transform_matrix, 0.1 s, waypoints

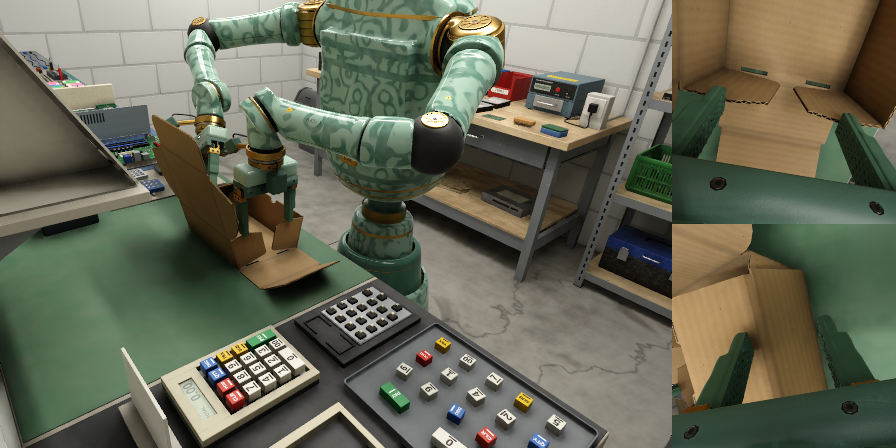R 464 -129 77, 38 50 -78, -1 -84 -54, 53. L 459 104 83, -1 -1 -100, -100 1 1, 90. Base. Camera 889 765 504, -60 -65 -47, -75 66 5
right matrix: 0.927 -0.009 0.375 0.464 -0.210 -0.842 0.498 -0.129 0.312 -0.540 -0.782 0.077; gripper: 0.053
left matrix: -0.006 -1.000 -0.007 0.459 -1.000 0.006 -0.015 0.104 0.015 0.007 -1.000 0.083; gripper: 0.090
base: 0.000 0.000 0.000

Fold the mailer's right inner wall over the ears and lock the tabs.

right matrix: 0.896 -0.004 0.445 0.466 -0.221 -0.872 0.437 -0.114 0.386 -0.489 -0.782 0.077; gripper: 0.054
left matrix: -0.007 -1.000 0.003 0.456 -1.000 0.007 -0.012 0.105 0.012 -0.003 -1.000 0.069; gripper: 0.092
